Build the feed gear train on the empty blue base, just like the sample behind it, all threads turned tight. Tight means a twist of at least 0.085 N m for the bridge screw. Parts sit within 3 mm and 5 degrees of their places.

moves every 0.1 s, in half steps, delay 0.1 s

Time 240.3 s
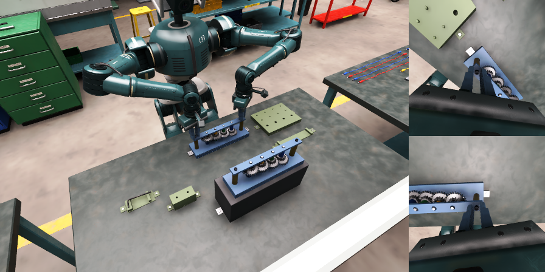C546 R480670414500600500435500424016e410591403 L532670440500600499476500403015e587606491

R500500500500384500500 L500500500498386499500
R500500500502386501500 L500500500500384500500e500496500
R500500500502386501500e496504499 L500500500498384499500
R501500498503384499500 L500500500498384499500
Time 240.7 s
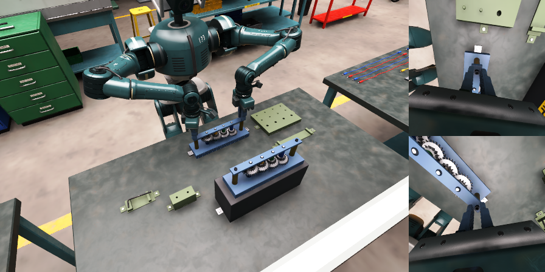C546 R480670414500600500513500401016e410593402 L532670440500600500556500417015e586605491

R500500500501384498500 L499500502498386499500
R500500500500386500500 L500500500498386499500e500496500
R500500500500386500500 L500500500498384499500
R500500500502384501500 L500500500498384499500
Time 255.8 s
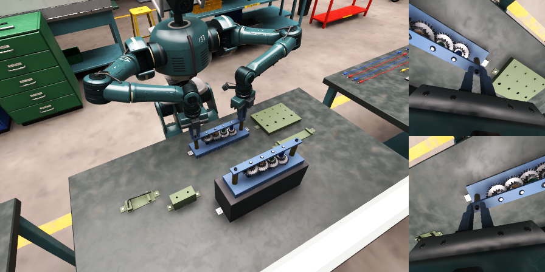C546 R480670414500600500586500552016e408598401 L532670440500600500554500584016e586603491

R500500500502386501500 L500500500498384499500
R500500500502386501500 L500498500500384500500
R500500500500392500500 L500500500500392500500
R500500500501430498500 L500500500500432500500
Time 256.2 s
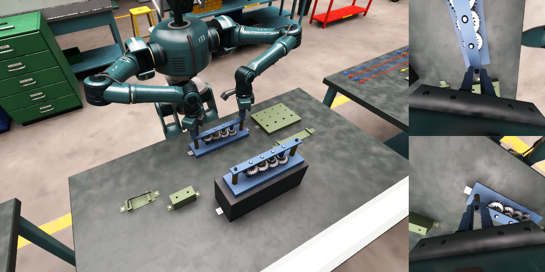C546 R480670413500600500520500598016e408600401 L532670440500600500474500597016e586602491

L500500500498474499500
R500500500500496500500
hold
R500500500500500500484 L500500500500502500484
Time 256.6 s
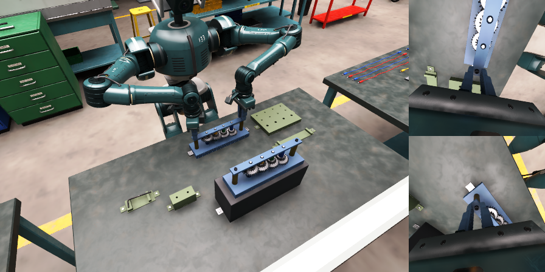C546 R480670413500600500499500600016e408600401 L532670440500600500454500589016e586602491

hold
hold
hold
R500500500500508500500e504492501 L500500500502508501500
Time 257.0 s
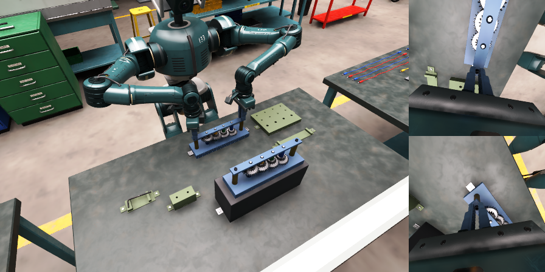C546 R480670413500600500499500600009e408600401 L532670440500600500455501589009e586602491

R500500500500548500500e506490502 L500500500502546501500
R500500500499590502500 L500500500502588501500
R500500500499610502500 L500500500502610501500
R500500500500614500500 L500500500502614501500e500500500
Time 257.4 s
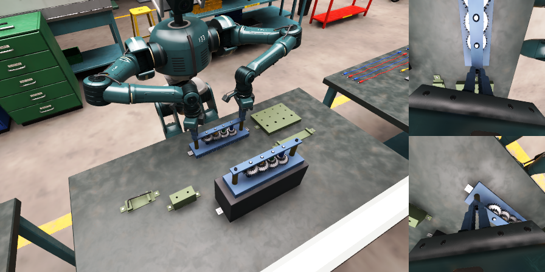C546 R480670413500600500531500595009e408599401 L532670440500600500486500599009e586603491

R500500500498614499500e499488502 L500500500502614501500
R500500500497614501500 L500500500502614501500
R500500500499614502500 L499500502502614501500
R500500500500614500500 L499500502502614501500
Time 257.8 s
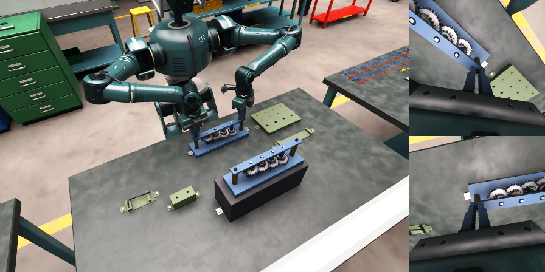C546 R480670414500600500595500531009e409597401 L532670440500600500571500570009e586604491

R500500500498616499500e501490503 L499500502502616501500
R498500499497614501500 L499500502502616501500
R498500499499616502500 L499500502502616501500e500498500
R498500499500614500500 L501500503502614501500
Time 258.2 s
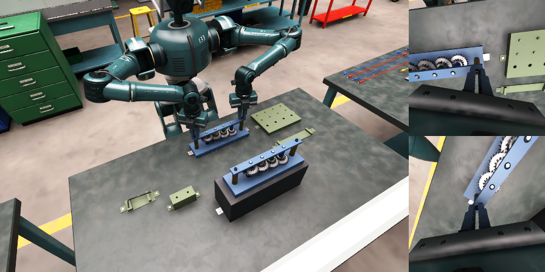C546 R480670414500600500587500451009e409596402 L532670440500600499600500494009e586605491

R498500499497616501500 L502500501503614499500
R498500499497616501500e503488503 L502500501503616499500
R498500499499614502500 L502500501503614499500
R498500499499616502500 L502500501502616501500
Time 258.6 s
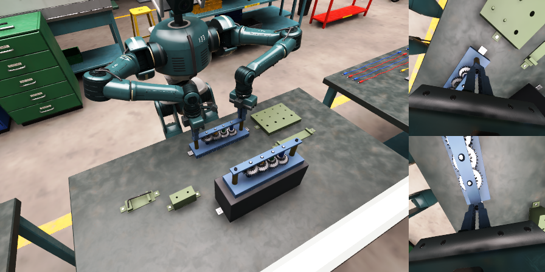C546 R480670413500600500522500402009e410594402 L532670440500600499563499422009e587606491

R498500499499614502500e503486503 L502500501502614501500e500498500
R498500499497616501500 L502500501503614499500
R497498501497614501500 L502498501503614499500
R497498501499614502500 L502498501503616499500
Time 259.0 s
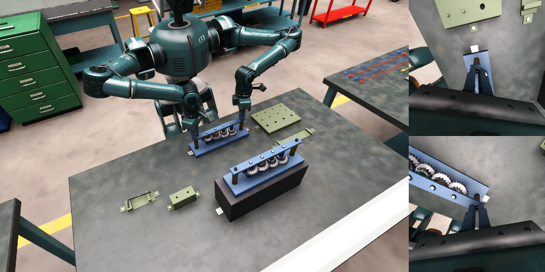C546 R480670413500600500442500418009e410592403 L532670440500600499485499401009e587606491

R497498501499616502500e503486503 L502498501503616499500
R497498501499616502500 L502498501503614499500
R497498501497616501500 L502498501502614501500
R498498499497614501500e504484506 L500498500502616501500e503498499
